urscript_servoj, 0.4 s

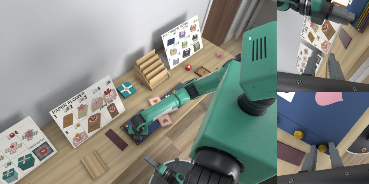R joints 25 15 -66 87 -152 85 127, 432 -25 860, 0 -1 -100, -92 -40 0, 25. L joints -19 24 -57 92 68 57 41, 317 86 919, 99 -16 -3, -5 -15 -99, 23. Torso joints 911. Base. Camera 193 444 2068, 27 -52 -81, -88 -48 1
servoj([0.4316, 0.2684, -1.1492, 1.5230, -2.6445, 1.4867, 2.2140]) # right
rq_move(196) # right
servoj([-0.3267, 0.4243, -0.9938, 1.6127, 1.1937, 0.9888, 0.7211]) # left
rq_move(201) # left
set_torso([0.911])
set_base([0.000, 0.000, 0.0000])

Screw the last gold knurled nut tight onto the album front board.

servoj([0.5660, 0.3123, -1.3414, 1.5236, -2.5225, 1.4058, 1.5939]) # right
